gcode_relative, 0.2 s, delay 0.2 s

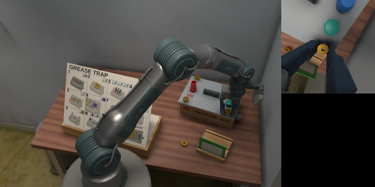R 225 -599 138, 0 0 -100, -42 -91 0, 27. Base. Camera -573 -78 1197, 69 -10 -72, -20 -98 -6

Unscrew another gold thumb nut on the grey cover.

G91 G1 X5.4 Y0.3 Z0.0 A-0.2 B-0.3 C23.0 S23.4
